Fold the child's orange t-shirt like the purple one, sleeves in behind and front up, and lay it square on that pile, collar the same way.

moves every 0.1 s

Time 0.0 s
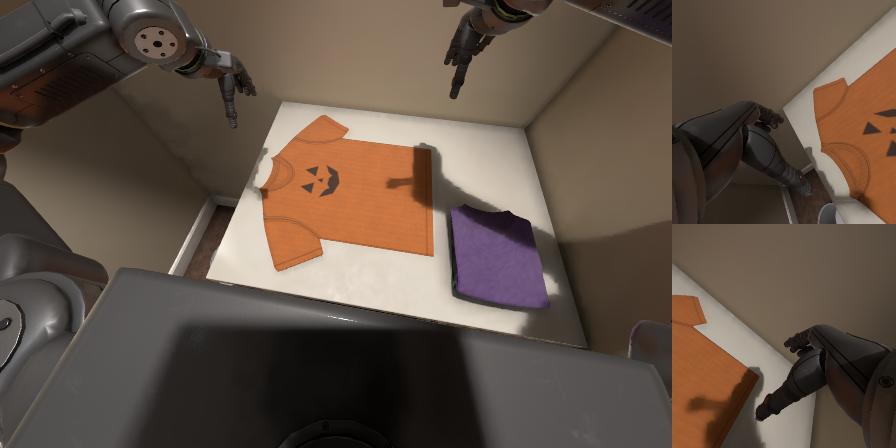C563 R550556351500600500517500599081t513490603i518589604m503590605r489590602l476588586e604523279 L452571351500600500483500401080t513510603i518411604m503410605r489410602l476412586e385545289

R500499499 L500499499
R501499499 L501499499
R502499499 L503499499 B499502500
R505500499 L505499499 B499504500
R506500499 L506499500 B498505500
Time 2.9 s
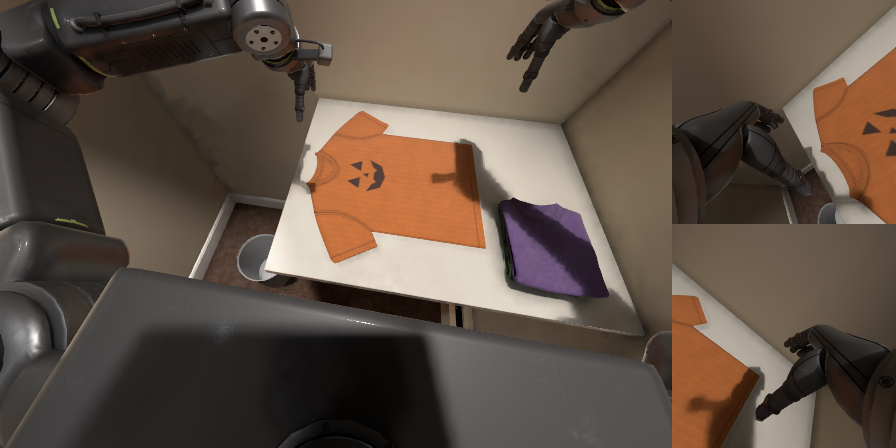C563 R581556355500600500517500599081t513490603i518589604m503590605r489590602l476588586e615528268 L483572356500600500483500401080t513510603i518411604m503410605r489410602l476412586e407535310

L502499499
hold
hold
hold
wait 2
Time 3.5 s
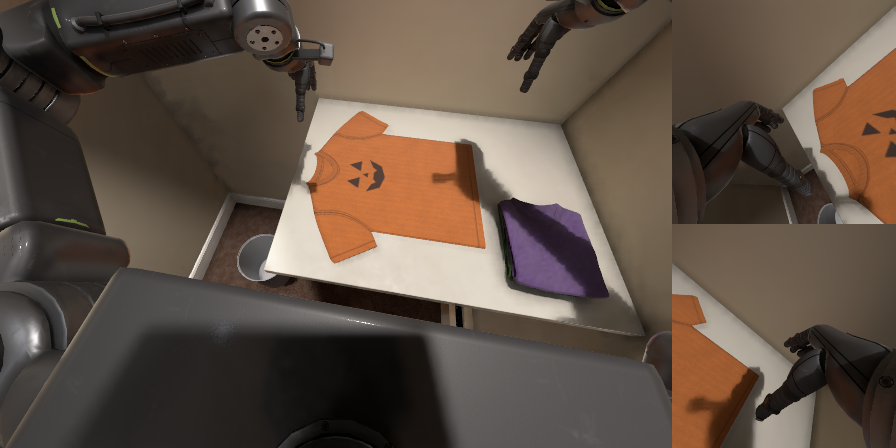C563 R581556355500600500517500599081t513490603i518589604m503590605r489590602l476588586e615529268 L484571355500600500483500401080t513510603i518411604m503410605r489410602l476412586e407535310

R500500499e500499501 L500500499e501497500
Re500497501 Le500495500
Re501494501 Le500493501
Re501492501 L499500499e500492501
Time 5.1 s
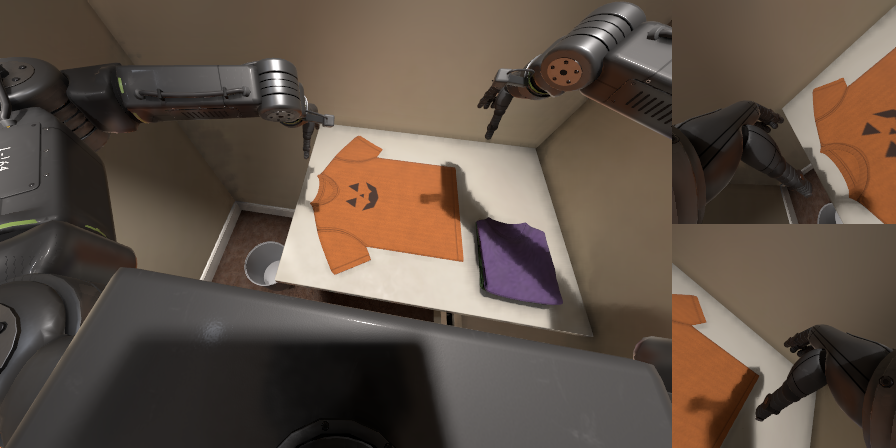C563 R581583355500600500517500599081t513490603i518589604m503590605r489590602l476588586e617539267 L484598355500600500483500401080t513510603i518411604m503410605r489410602l476412586e406547311

Re500484502 Le502486501
Re500484502 Le503486502
Re499486502 L500499499e503488501
R499498498e499489502 Le502491501
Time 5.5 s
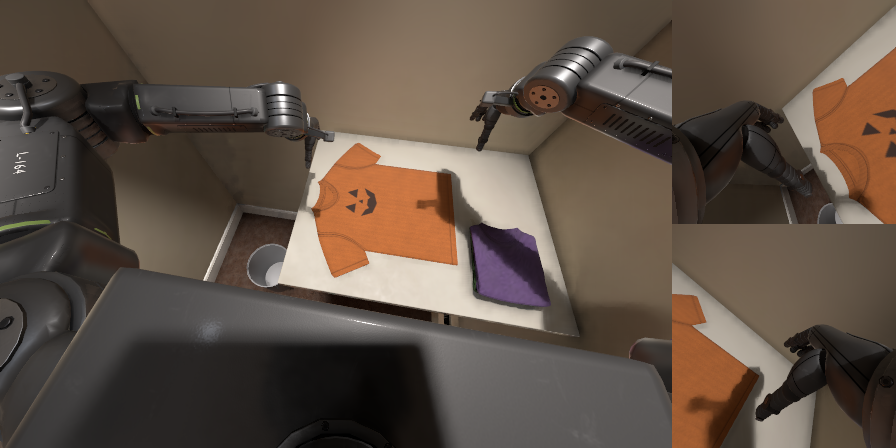C563 R581591355500600500517500599081t513490603i518589604m503590605r489590602l476588586e617542267 L484606355500600500483500401080t513510603i518411604m503410605r489410602l476412586e407550311

Re499492502 Le502493501
Re499494502 L499498498e501495500
R500498499 Le500495500
hold
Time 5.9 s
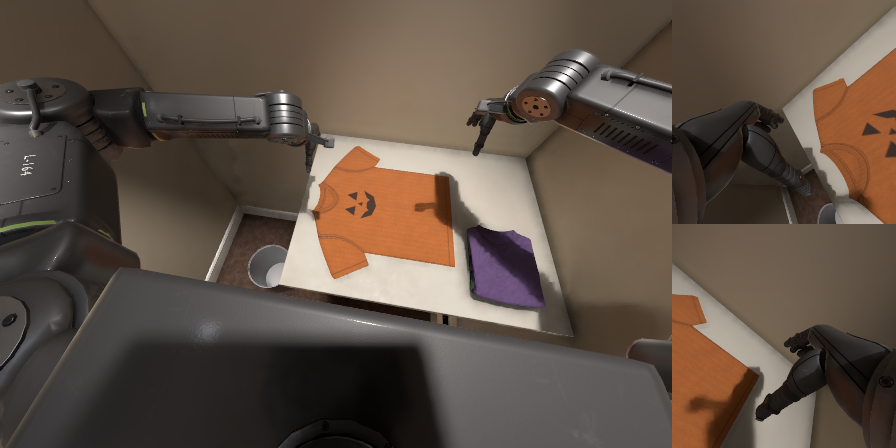C563 R581594355500600500517500599081t513490603i518589604m503590605r489590602l476588586e617543268 L484609355500600500483500401080t513510603i518411604m503410605r489410602l476412586e407551311

hold
L500499499
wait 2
R500505499t500505501i500495501m500495500r500495500l500497502 L501503501t500495501i500505501m500505500r500505500l500503502
R501512500t500510501i500490501m500489500r500489500l500492504 L503508503t500490501i500510501m500511500r500511500l500508504
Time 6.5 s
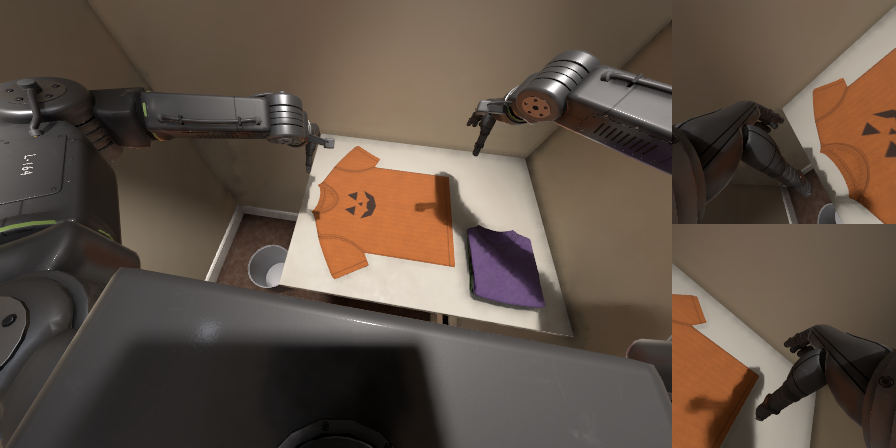C563 R581594355500600500517500599081t513490603i518589604m503589605r489590602l476588586e617543267 L484609355500600500483500401080t513510603i518411604m503411605r489410602l476412586e407551311

R503519500t500511501i500487501m500488500r500488500l500491504 L504514506t500489501i500513501m500512500r500512500l500509504
R504524501t500512500i500489500m500488500r500488500l501491504 L505517508t500488500i500511500m500512500r500512500l501509504
R504529501t500511500i500489500m500488500r500489500l501492502 L507521510t500489500i500511500m500512500r500511500l501508502
R505532501t500505500i500498500m500498500r500494500 L508524511t500495500i500502500m500502500r500506500
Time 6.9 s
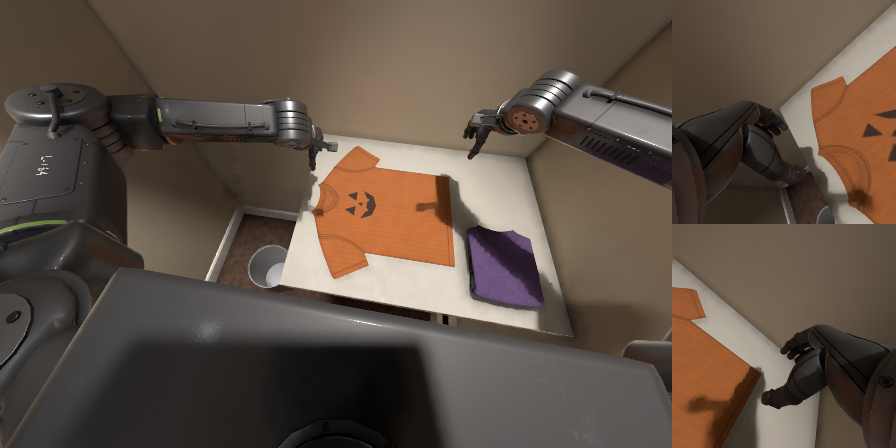C563 R582602356500600500517500599054t513506605i518572606m503572605r490573602l477576591e617546268 L486615358500600499483499401054t513494605i518428606m503428605r490427602l477424591e410554312

R505536501t501518498i500491499m500495499r500496500l500495500e496513506 L508526512t501482498i500509499m500505499r500504500l500505500
R506539502t500503500i500498500m500497500e495514507 L509528512t500497500i500502500m500503500
R507542502t501513498i500492499m500494499e495516506 L509530513t500487498i500508499m500506499
R507543502t499494500i500502500m500499500e494518507 L510532514t499506500i500498500m500501500
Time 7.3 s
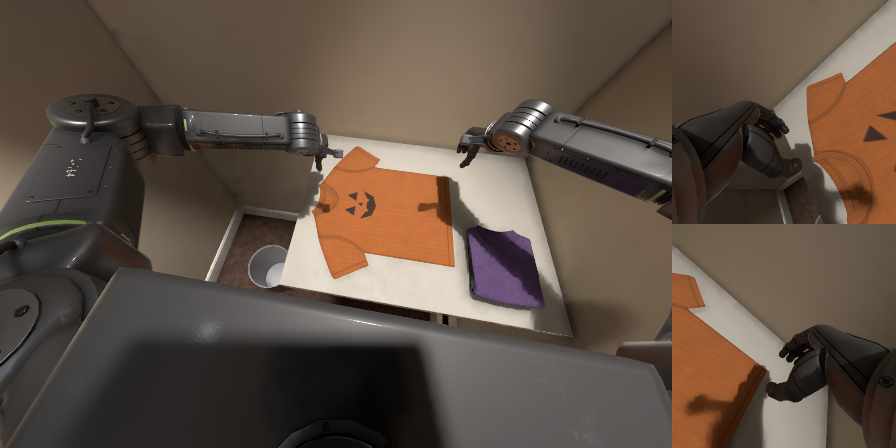C563 R584615357500600500517500599038t513516604i518566605m503568605r490569602l477571591e616551269 L489624362500600499483499401038t513484604i518434605m503432605r490431602l477429591e415559314

R507544501 L510532515
R507544502 L510532515
R506543502 L510532514
R506542502 L510531514
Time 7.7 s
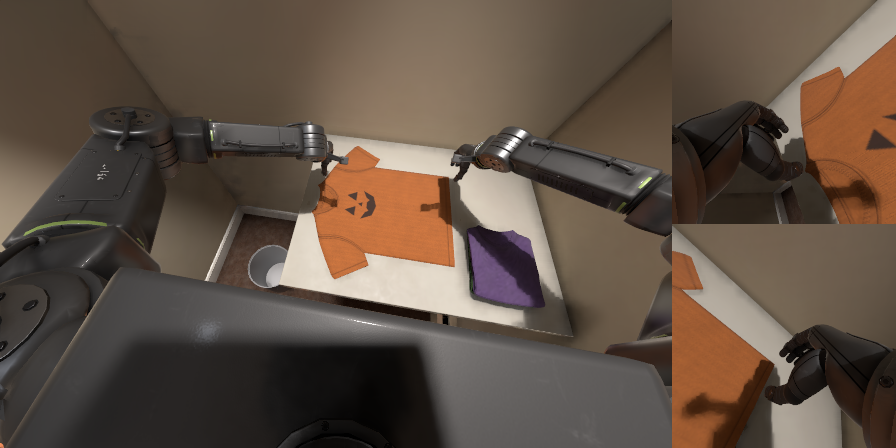C563 R586627358500600500517500599044t512511604i518568605m503568605r490569602l477571591e614557271 L492633367500600499483499401044t512489604i518432605m503432605r490431602l477429591e422565316

R506540501 L510529513
R506538501 L509527512e523514502
R505534501 L508524511e522512502
R504530501 L507522510
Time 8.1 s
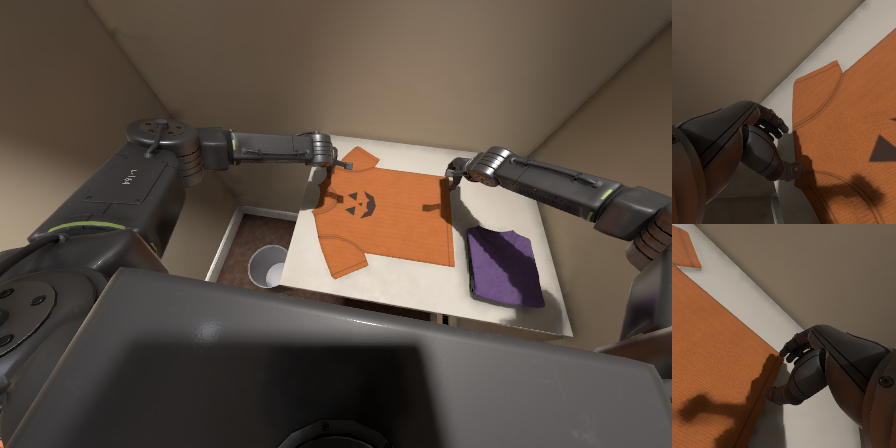C563 R589642359500600500517501599045t512510604i518568605m503568605r490569602l477571591e611564273 L495644372500600499483499401045t512490604i518432605m503432605r490431602l477429591e429570316

R503525500 L505518508
R503520500 L504514506
R501513499 L502509503
L501504501
